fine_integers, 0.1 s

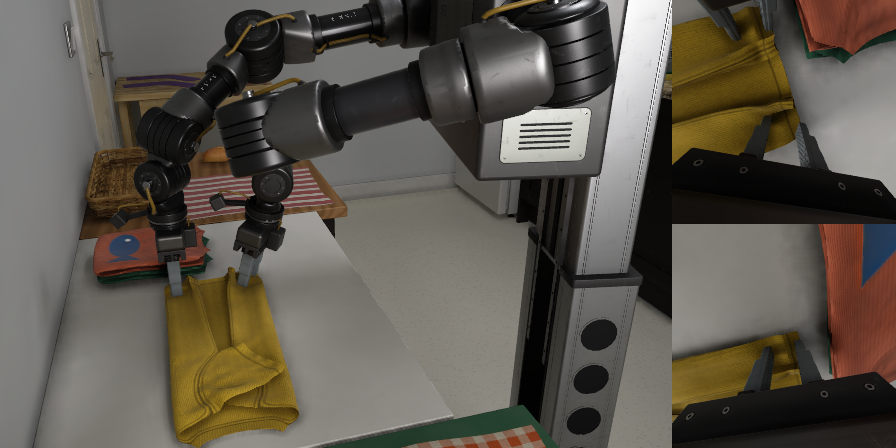R 605 -66 17, 1 0 -100, 20 -98 0, 30. L 475 -91 18, 28 -10 -96, -32 -95 0, 35. Base. Camera 366 969 574, -5 -92 -40, -100 6 -2
60506,-6583,1677,31250,3196,143,3039,47484,-9134,1786,30176,-5024,4537,3525,0,0,0

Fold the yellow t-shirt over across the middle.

60450,-6280,1359,31264,3195,-7,2615,47725,-8751,1570,30179,-5028,4518,2609,0,0,1
